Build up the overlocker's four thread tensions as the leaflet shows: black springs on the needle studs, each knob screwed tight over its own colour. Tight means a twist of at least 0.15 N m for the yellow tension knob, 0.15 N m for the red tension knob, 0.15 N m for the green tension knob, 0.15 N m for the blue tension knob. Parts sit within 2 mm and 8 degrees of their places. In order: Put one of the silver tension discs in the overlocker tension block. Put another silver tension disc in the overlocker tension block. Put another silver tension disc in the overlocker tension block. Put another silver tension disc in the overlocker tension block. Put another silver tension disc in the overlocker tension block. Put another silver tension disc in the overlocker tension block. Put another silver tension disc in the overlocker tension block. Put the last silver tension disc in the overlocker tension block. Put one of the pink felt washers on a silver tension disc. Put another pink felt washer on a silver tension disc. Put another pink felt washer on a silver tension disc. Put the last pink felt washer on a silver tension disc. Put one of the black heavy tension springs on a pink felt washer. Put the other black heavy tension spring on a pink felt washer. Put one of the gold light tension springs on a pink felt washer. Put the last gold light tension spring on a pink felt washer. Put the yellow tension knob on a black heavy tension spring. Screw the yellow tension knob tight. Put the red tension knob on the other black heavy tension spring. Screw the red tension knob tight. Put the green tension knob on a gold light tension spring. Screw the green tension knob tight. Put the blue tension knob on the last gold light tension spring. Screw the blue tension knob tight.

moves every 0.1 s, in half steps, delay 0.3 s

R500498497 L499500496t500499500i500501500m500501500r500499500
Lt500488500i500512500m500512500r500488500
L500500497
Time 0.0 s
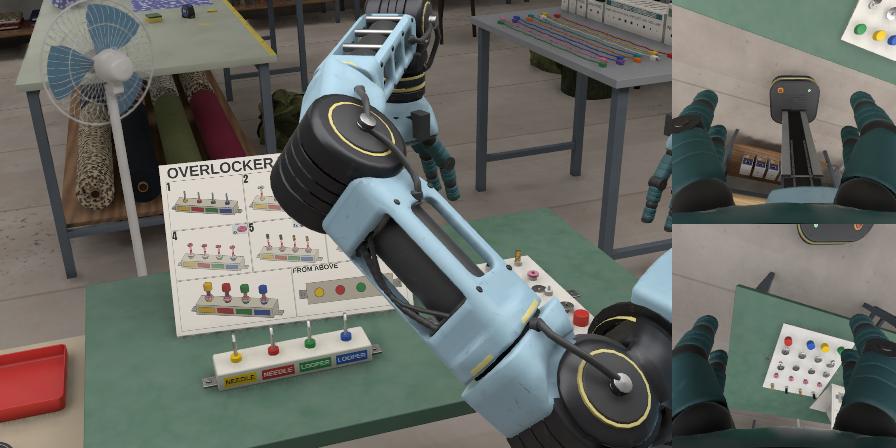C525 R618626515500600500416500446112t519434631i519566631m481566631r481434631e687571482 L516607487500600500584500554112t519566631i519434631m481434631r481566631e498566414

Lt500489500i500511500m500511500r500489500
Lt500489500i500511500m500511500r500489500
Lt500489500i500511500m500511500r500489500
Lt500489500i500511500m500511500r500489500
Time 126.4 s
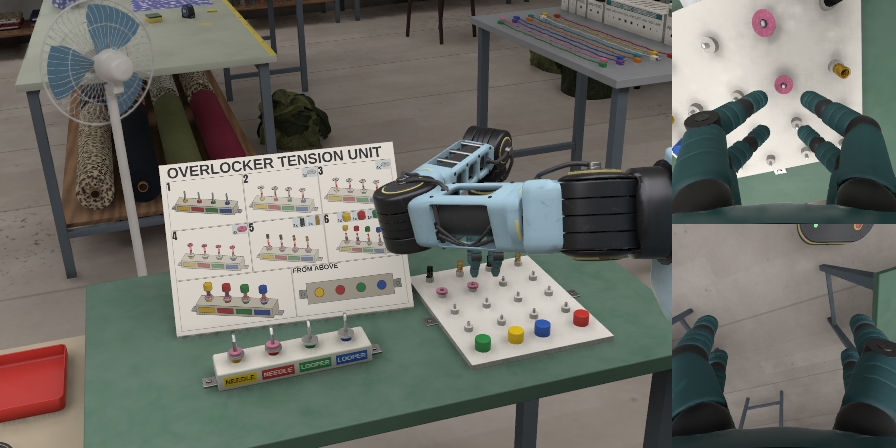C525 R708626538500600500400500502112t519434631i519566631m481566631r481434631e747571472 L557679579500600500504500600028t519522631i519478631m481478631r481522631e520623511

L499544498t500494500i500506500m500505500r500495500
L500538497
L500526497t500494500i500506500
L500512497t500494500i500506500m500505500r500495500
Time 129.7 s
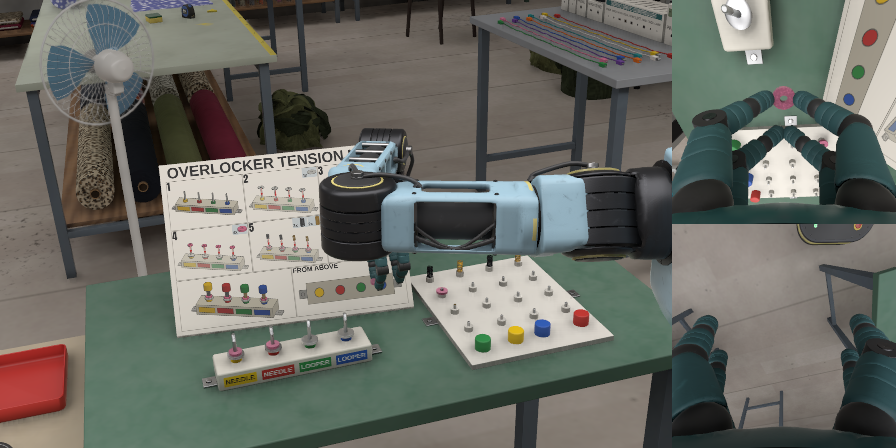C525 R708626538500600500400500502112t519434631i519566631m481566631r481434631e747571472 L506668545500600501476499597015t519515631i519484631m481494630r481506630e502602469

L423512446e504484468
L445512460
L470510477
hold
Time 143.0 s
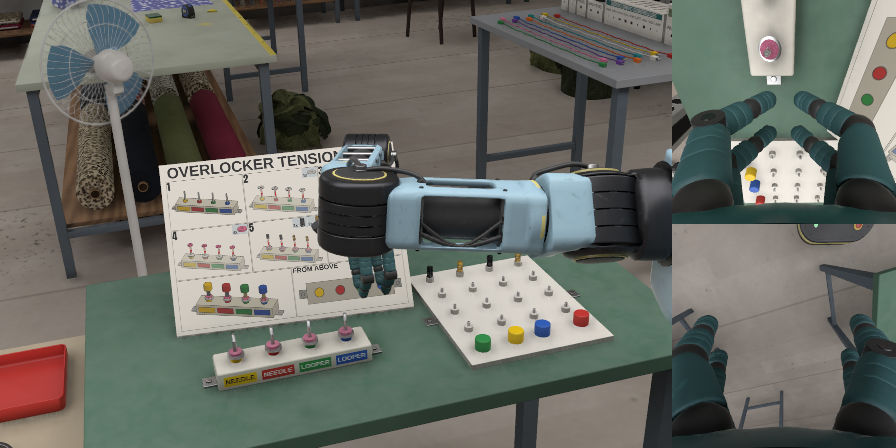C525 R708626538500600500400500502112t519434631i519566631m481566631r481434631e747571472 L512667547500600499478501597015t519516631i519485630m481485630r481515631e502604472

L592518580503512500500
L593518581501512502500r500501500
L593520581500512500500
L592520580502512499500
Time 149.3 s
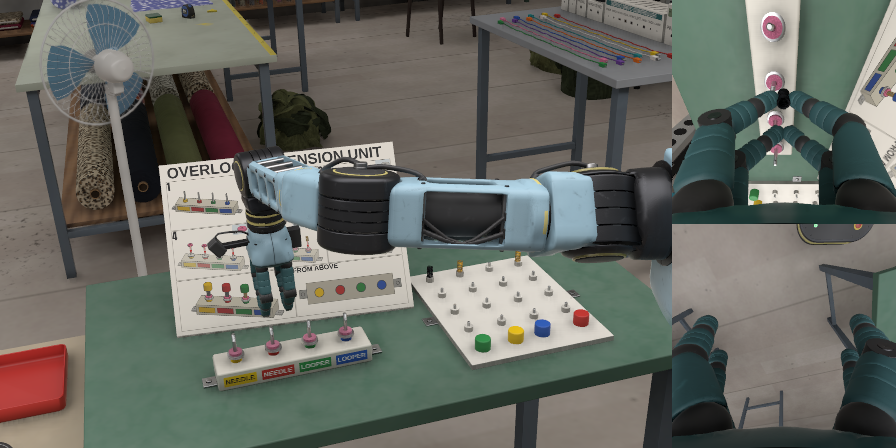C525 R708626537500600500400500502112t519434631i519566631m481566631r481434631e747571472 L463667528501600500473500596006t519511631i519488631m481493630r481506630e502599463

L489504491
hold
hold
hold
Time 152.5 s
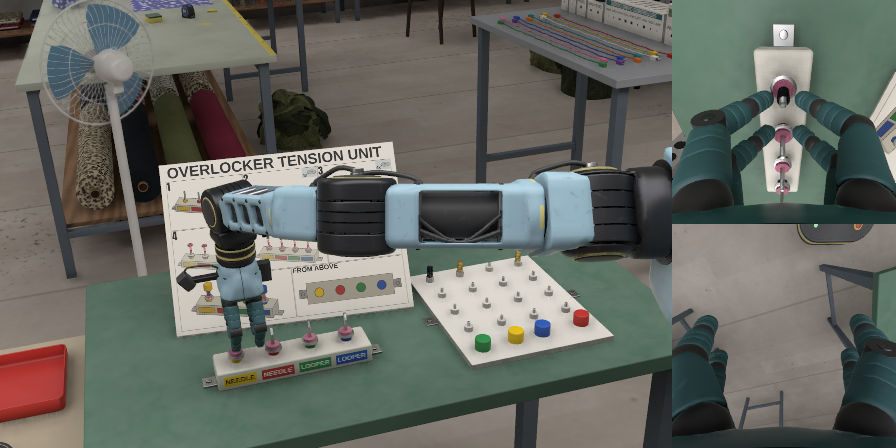C525 R708626538500600500400500502112t519434631i519566631m481566631r481434631e747571472 L456675524500600500473500596017t519517631i519483631m481483631r481517631e502601465

L605492553498494504500
L611502557496492505500
L613506558497490507500
L613506558497490507500
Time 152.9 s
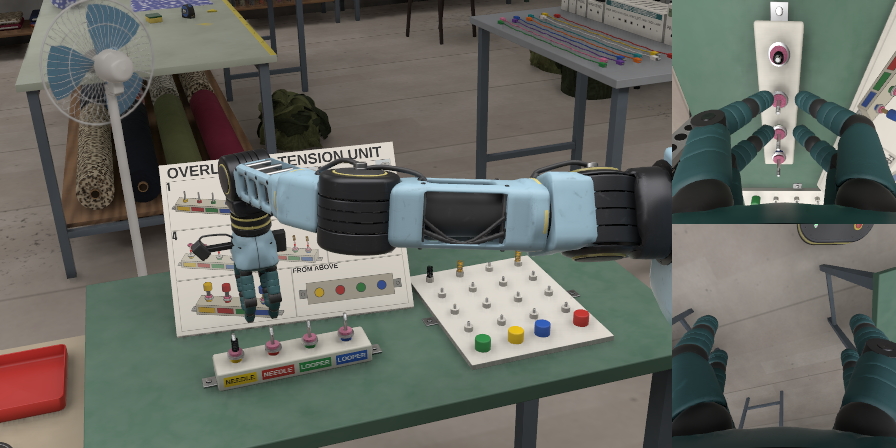C525 R708626537500600500400500502112t519434631i519566631m481566631r481434631e747571472 L466666529498600500472499596017t519517631i519483631m481483631r481517631e502598463

L613506558497490507500
L612506556497490507500
L611506557497490507500
L611506557497490507500
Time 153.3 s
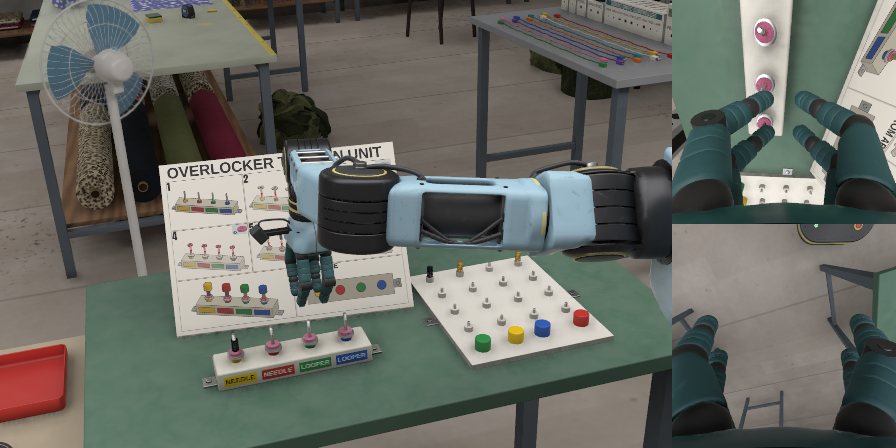C525 R708626538500600500400500502112t519434631i519566631m481566631r481434631e747571472 L488667541493600497466500594017t519517631i519483631m481483631r481517631e502601468

L612508559497490507500
L611512557497490507500
L611516557497490507500e525546585
L609520555497490507500
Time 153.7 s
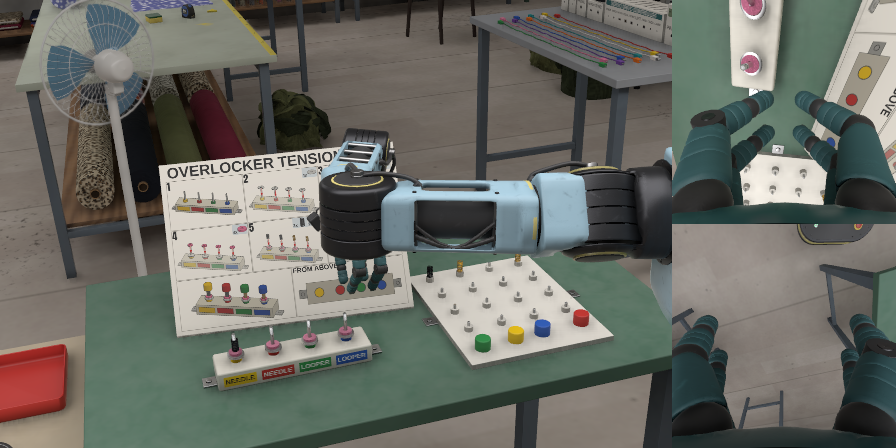C525 R708626538500600500400500502112t519434631i519566631m481566631r481434631e747571472 L508668552489599495460500592017t519517631i519483631m481483631r481517631e503608479

L607524559497490507500
L602526563497490507500
L585530577497490507500
L566530591497490507500
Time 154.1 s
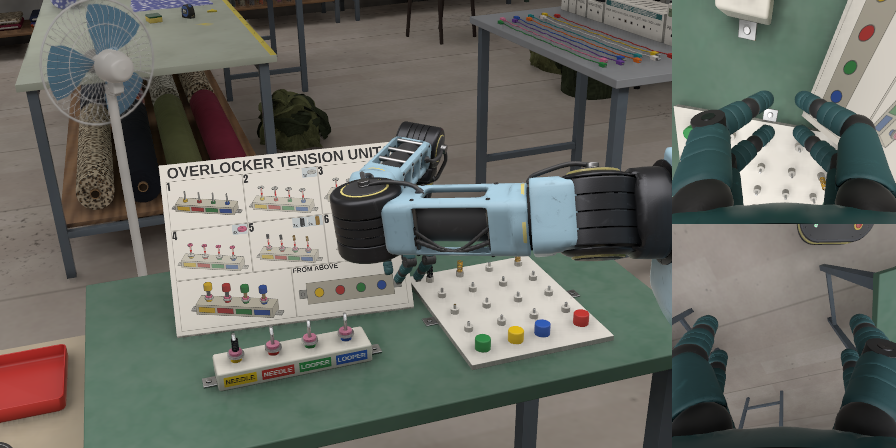C525 R708626538500600500400500502112t519434631i519566631m481566631r481434631e747571472 L527672562485598492454500589017t519517631i519483631m481483631r481517631e508617495

L535530602497490507500
L510528605497492507500
L494522589500492507500
L491516567500494507500
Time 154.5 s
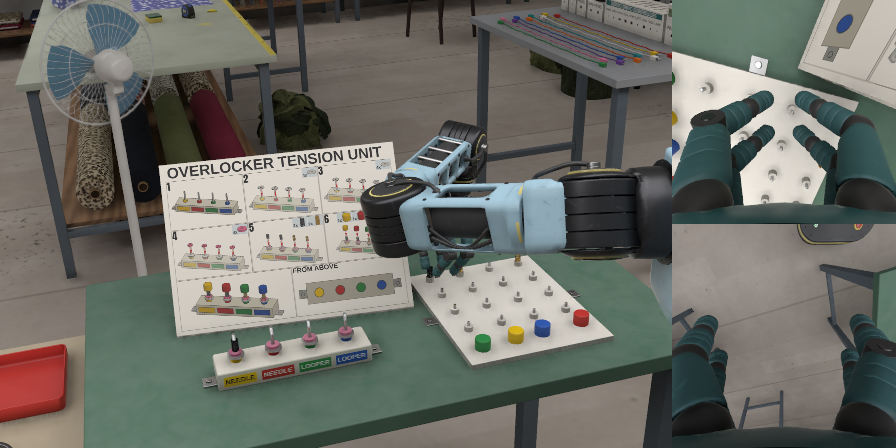C525 R708626538500600500400500502112t519434631i519566631m481566631r481434631e747571472 L539677575482598488449501586017t519517631i519483631m481483631r481517631e522623513

L492506537
L493502515
hold
hold
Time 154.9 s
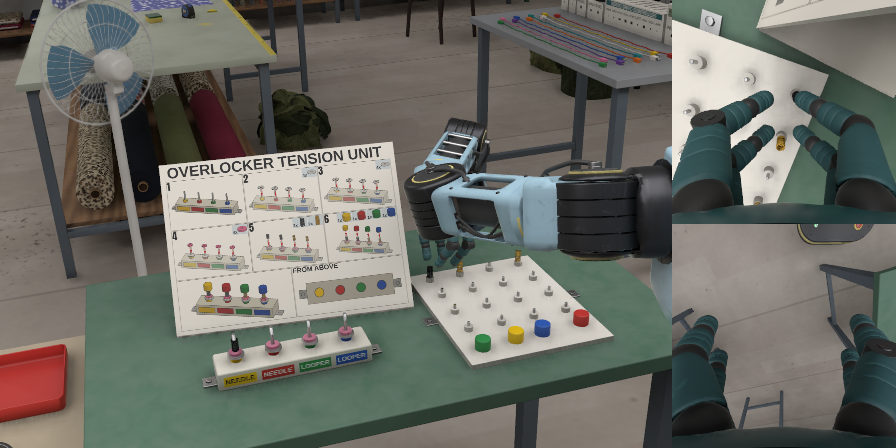C525 R708626538500600500400500502112t519434631i519566631m481566631r481434631e747571472 L539681591479597485445501583017t519517631i519483631m481483631r481517631e536623524

hold
hold
hold
hold
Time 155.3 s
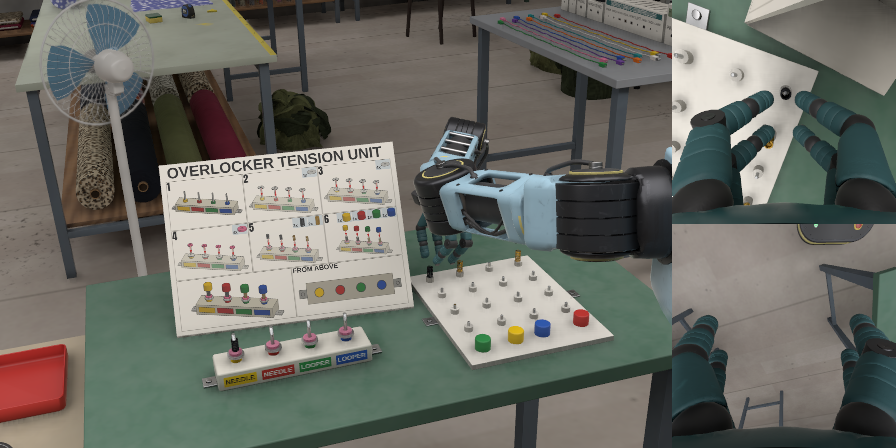C525 R708626537500600500400500502112t519434631i519566631m481566631r481434631e747571472 L538681592478597485445500583017t519517631i519483631m481483631r481517631e536623525

L498500497
hold
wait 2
L499508498
L499518498
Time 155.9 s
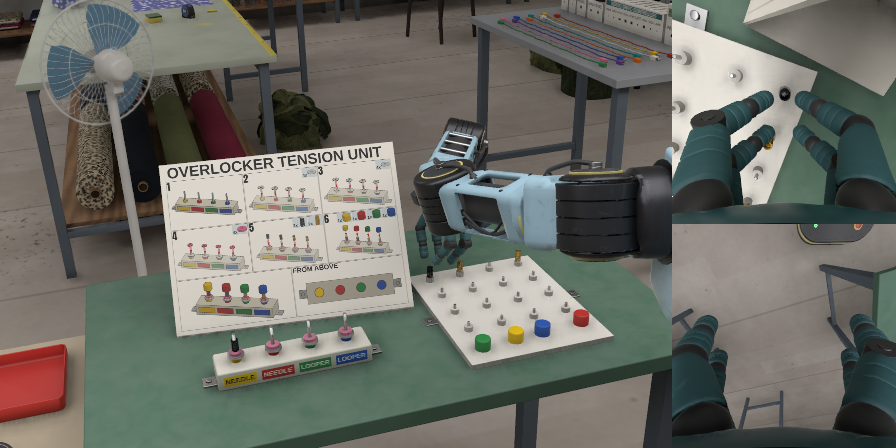C525 R708626538500600500400500502112t519434631i519566631m481566631r481434631e747571472 L538681592478597486445500583017t519517631i519483631m481483631r481517631e535623524

L499528498
L499530498t500496500i500505500m500505500r500495500
L499526498
L500518497t500496500i500505500m500505500r500495500
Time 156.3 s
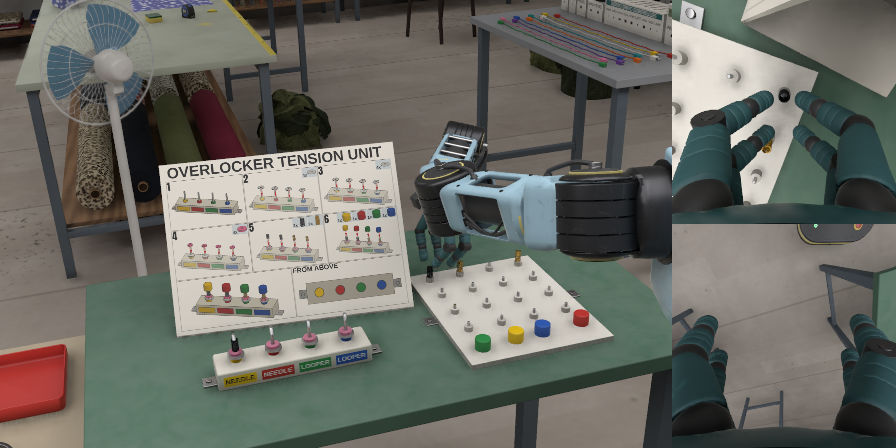C525 R708626538500600500400500502112t519434631i519566631m481566631r481434631e747571472 L538684592478597485445500583017t519517631i519483631m481483631r481517631e536624525

L500510497t500495500i500505500m500505500r500495500
Li500505500m500505500r500495500
Lt500501500i500500499m500505500r500495500
Li500500499m500505500r500495500
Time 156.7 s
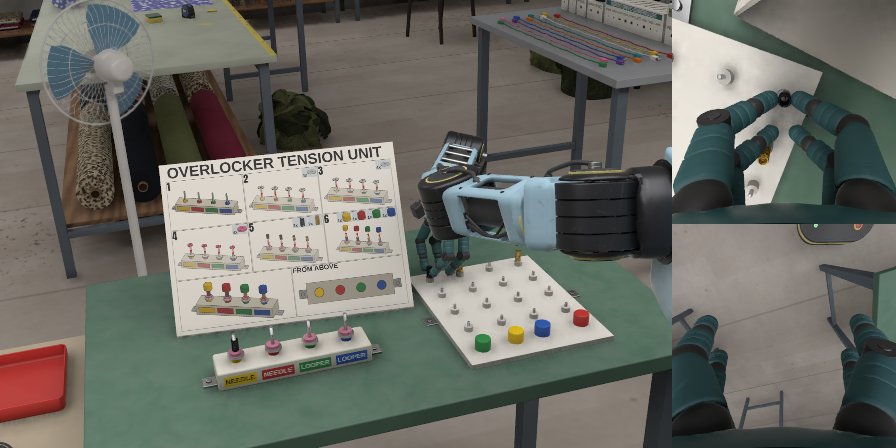C525 R708626538500600500400500502112t519434631i519566631m481566631r481434631e747571472 L538688592478597486445500583008t519513631i519488631m481488631r481512631e537625525

Lt500498500i500503499m500501500r500499500
Lt500494498i500508497m500505497r500495497
Lt500493498i500509497m500505497r500494497
Li500509497
hold
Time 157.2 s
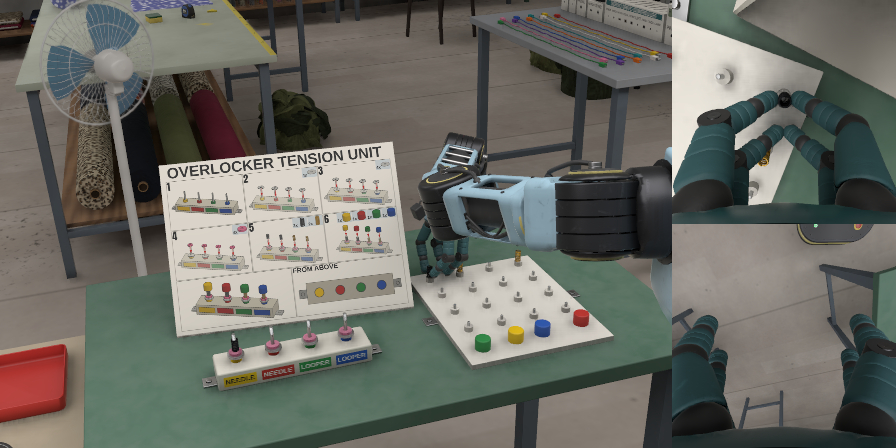C525 R708626538500600500400500502112t519434631i519566631m481566631r481434631e747571472 L538688592478597486445500583007t519512631i519489631m481493631r481507631e537625525

L499496498
L499482498
L503466493
L513448476500502500500
L523440452500506500500
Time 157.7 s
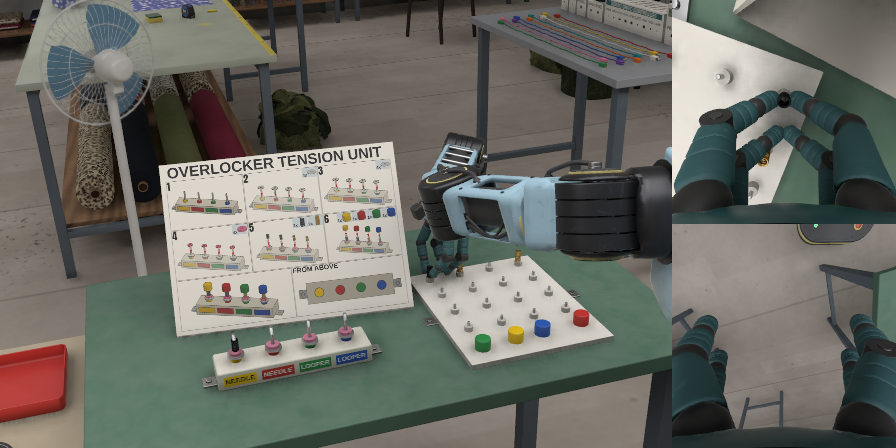C525 R708626538500600500400500502112t519434631i519566631m481566631r481434631e747571472 L538687592478597486445500583006t519511631i519489631m481493630r481506631e537625525

L524444422500508500500
L515456402499510498500
L481466399497512500500
L448470407496512498500
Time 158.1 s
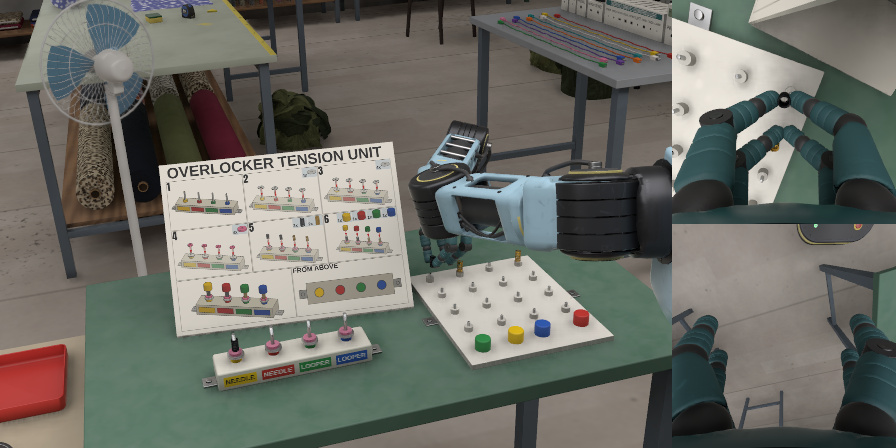C525 R708626538500600500400500502112t519434631i519566631m481566631r481434631e747571472 L541678586477597487447499585006t519511631i519489631m481493630r481506631e529623520

L418472418496512498500
L405474427497512500500
L400476431497512500500
L400478431497512500500
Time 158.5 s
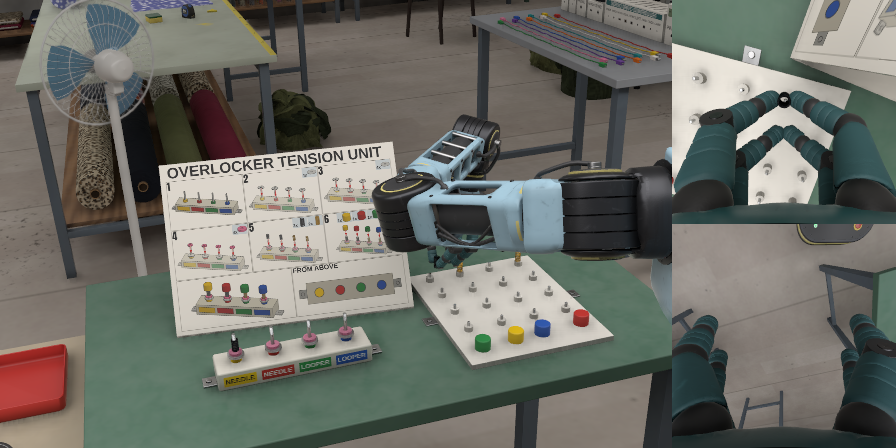C525 R708626537500600500400500502112t519434631i519566631m481566631r481434631e747571472 L534672569477597489454499589006t519511631i519489631m481493630r481506631e515620506

L400480431497512500500
L401484432500512500500
L400490433500512500500
L400494433500512500500
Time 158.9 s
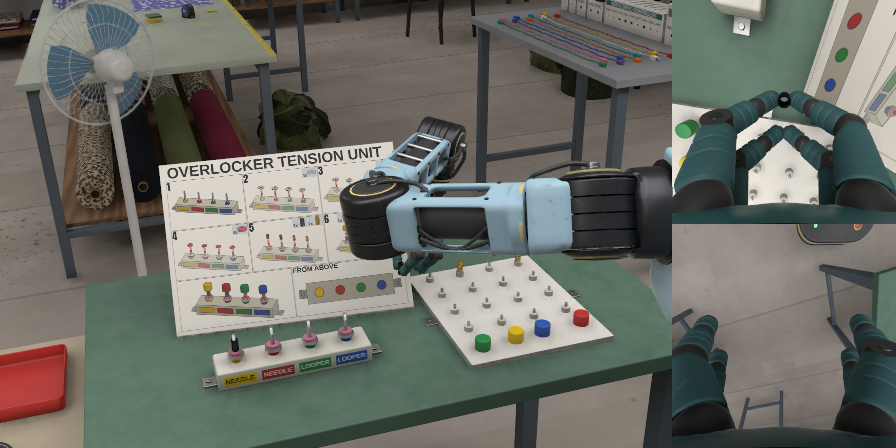C525 R708626538500600500400500502112t519434631i519566631m481566631r481434631e747571472 L519669559476597490460499591006t519511631i519489631m481493630r481506631e506614490

L399498432498512501500
L400500431498512501500
L400500431498510501500
L401500432500508500500
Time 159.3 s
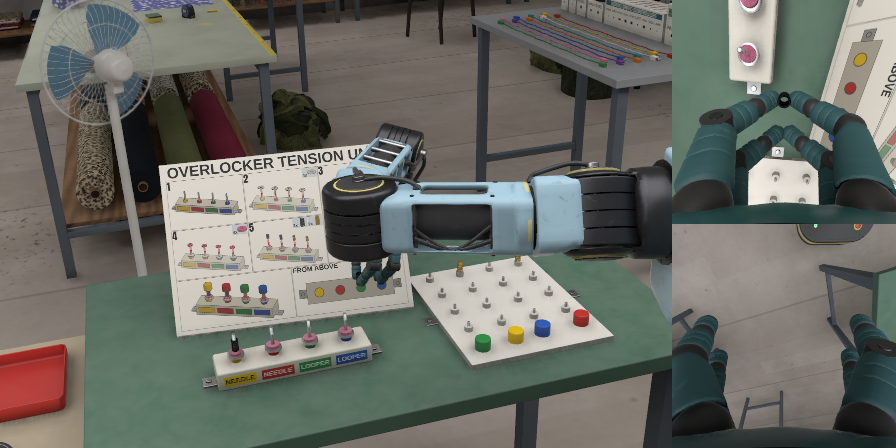C525 R708626537500600500400500502112t519434631i519566631m481566631r481434631e747571472 L501667548476597492467499594006t519511631i519489631m481493630r481506631e502606475

L404502435500506500500e503476449
L410504441
L429510454
L450514464
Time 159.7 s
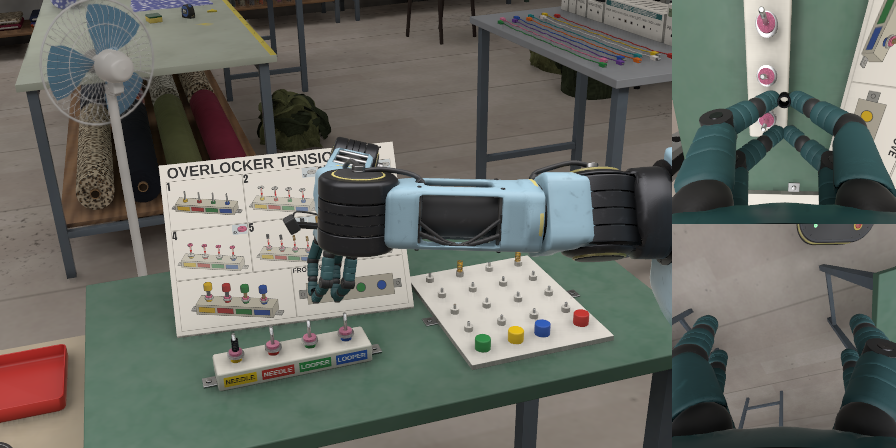C525 R708626537500600500400500502112t519434631i519566631m481566631r481434631e747571472 L481668534476597493473500596006t519511631i519489631m481493630r481506631e502599464

L473510479
hold
hold
hold
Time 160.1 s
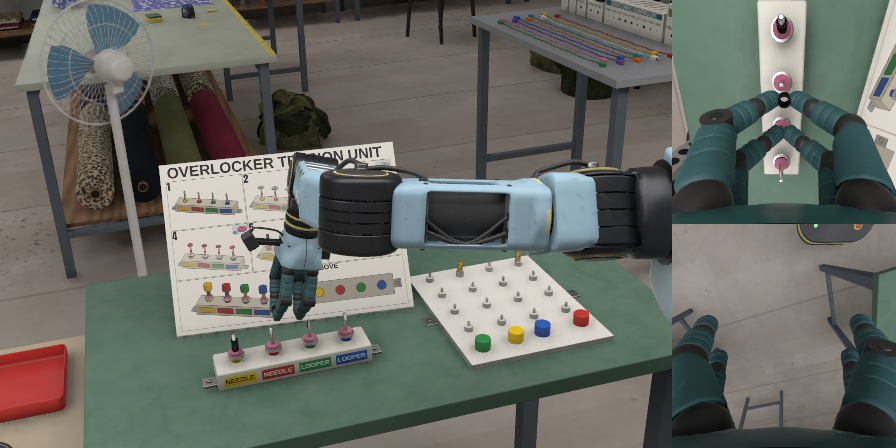C525 R708626537500600500400500502112t519434631i519566631m481566631r481434631e747571472 L471670528476597493473500596006t519511631i519489631m481493630r481506631e503597460

hold
hold
hold
L504498499
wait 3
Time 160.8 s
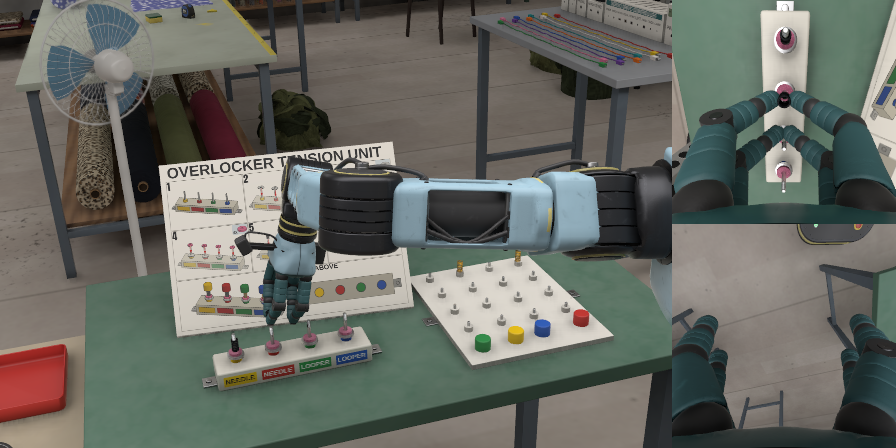C525 R708626538500600500400500502112t519434631i519566631m481566631r481434631e747571472 L470670528475597493473500596006t519511631i519489631m481493630r481506631e503597460

L500500497500500497500
L499502498
L499506498500500497500
L502508499
L502510499
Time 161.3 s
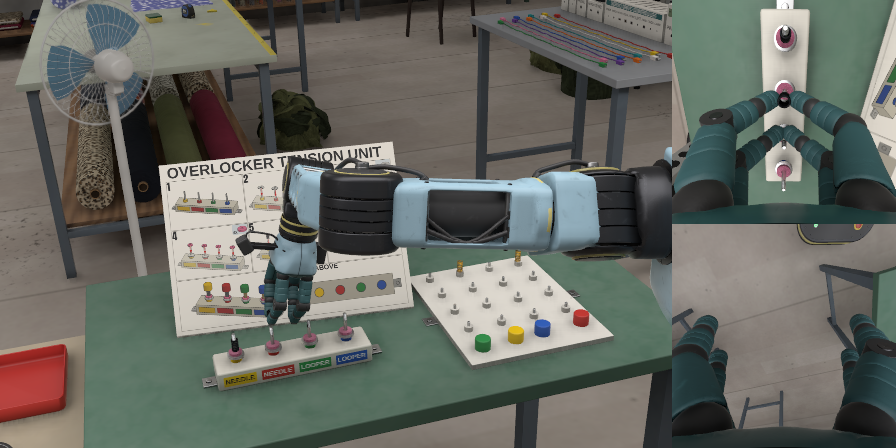C525 R708626538500600500400500502112t519434631i519566631m481566631r481434631e747571472 L470670528476597493473500596006t519511631i519489631m481493630r481506631e503597460

L502512499
L500520497
L502526496
L502530496
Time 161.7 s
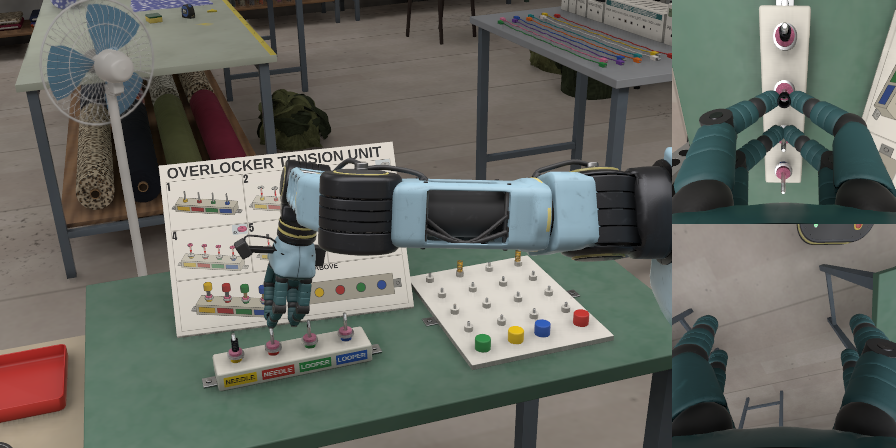C525 R708626538500600500400500502112t519434631i519566631m481566631r481434631e747571472 L470672528477597493473500596006t519511631i519489631m481493630r481506631e503598460

L502530499t500497499i500507497m500504498r500496498
L502524499t500499499i500502499m500501499r500499499
L502514499t500501500i500499500m500499500r500501500
L500506497t500503500i500497500m500497500r500503500
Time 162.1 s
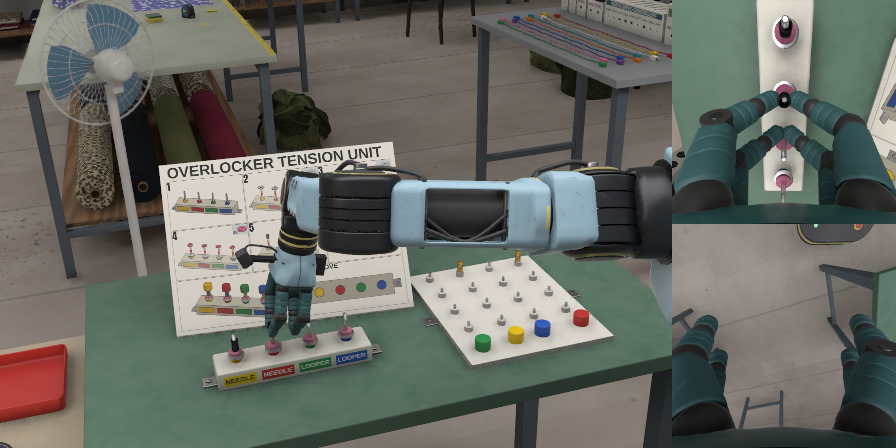C525 R708626538500600500400500502112t519434631i519566631m481566631r481434631e747571472 L470678528477597493473501596006t519511631i519489631m481493630r481506631e502599462

Lt500505500i500495500m500495500r500505500
Lt500506500i500494500m500492501r500509501
Lt500503500i500496500
Li500499500m500495501
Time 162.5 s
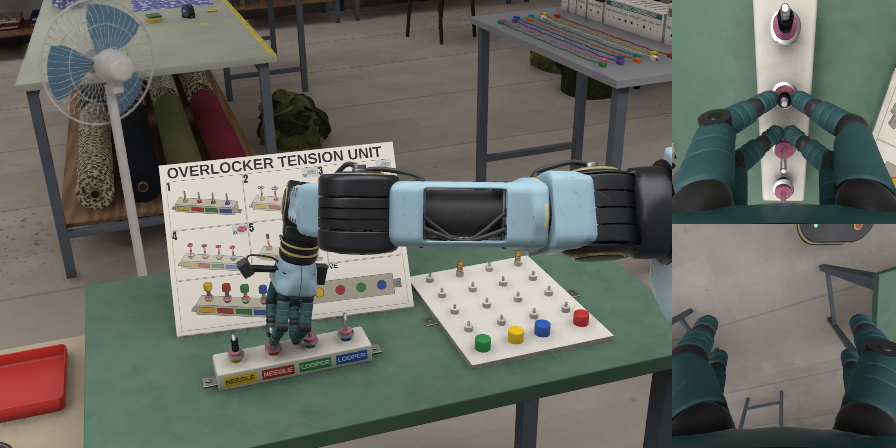C525 R708626538500600500400500502112t519434631i519566631m481566631r481434631e747571472 L470680528477597493473501596011t519514631i519487631m481491630r481508631e502599462

L502494499t500499500m500497500r500503500
L502480499
L502460499
L508432501
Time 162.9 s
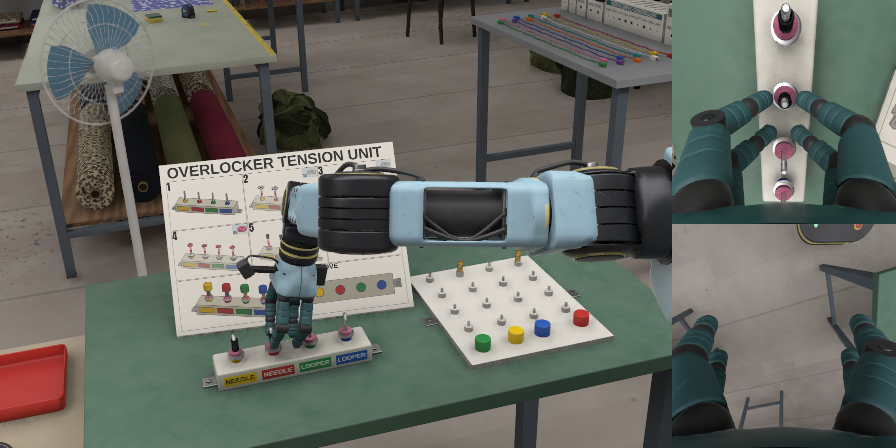C525 R708626538500600500400500502112t519434631i519566631m481566631r481434631e747571472 L470680528477597493473500596019t519518631i519483631m481484631r481516631e502599462

L520414508
L550430526500502497500
L578462546499504496500
L600492559500508493500
